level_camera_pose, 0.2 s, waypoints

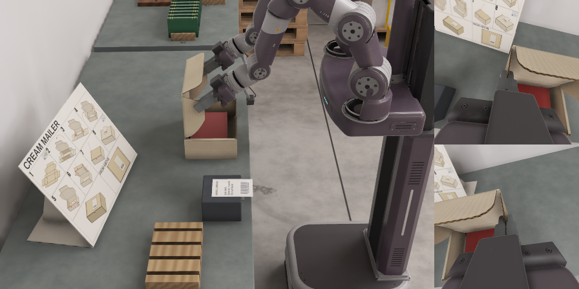R -78 911 1693, -81 59 1, 2 1 100, 6. L -82 908 1463, -80 60 1, 2 0 100, 2. Base. Camera 1103, -2 58 81, 100 3 0
R480728673419559501502501600006 L480727616420560501502500600002 B500500500

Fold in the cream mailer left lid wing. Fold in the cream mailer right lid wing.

R480727673419559502502501600000 L480727616419559501502500600000
